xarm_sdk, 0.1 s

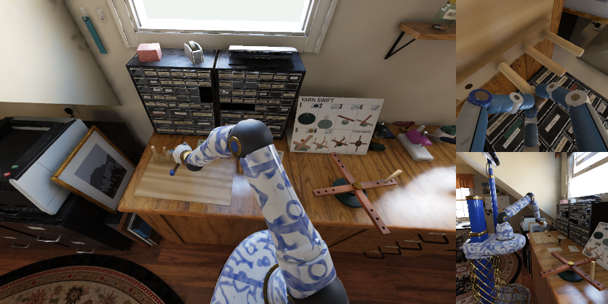R 482 555 110, 51 66 -56, 35 44 83, 8, tips 0 -5 131, 14 6 146, -14 6 146. Base. Camera 14 171 784, 61 16 -78, 26 -97 0
arm.set_servo_cartesian([481.9, 555.3, 109.8, 124.1, -0.6, 142.0])
arm.set_gripper_position(47)
arm.move_thumb(0.0, -5.5, 131.3)
arm.move_index(13.9, 6.2, 145.8)
arm.move_middle(-13.9, 6.0, 145.8)
base.move(0.0, 0.0, 0.0)

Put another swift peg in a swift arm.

arm.set_servo_cartesian([482.1, 552.8, 132.3, 124.1, -0.6, 142.0])
arm.set_gripper_position(0)
arm.move_thumb(0.0, -5.7, 131.5)
arm.move_index(7.0, 4.8, 142.9)
arm.move_middle(-7.7, 4.5, 143.5)
base.move(0.1, 0.1, 0.0)
